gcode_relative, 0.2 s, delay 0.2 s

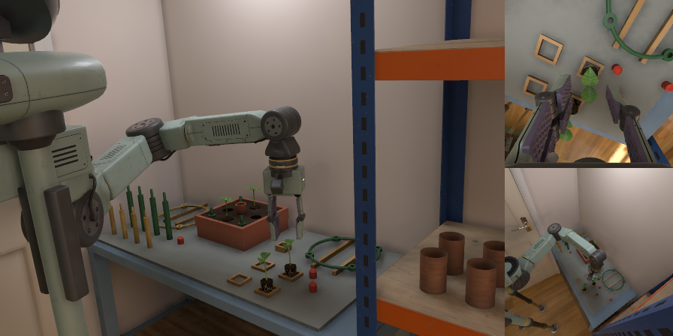R 594 -272 124, 0 0 -100, 24 -97 0, 42. Base. Camera -314 -734 543, 83 50 -25, 49 -87 -7

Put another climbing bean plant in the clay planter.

G4 P0
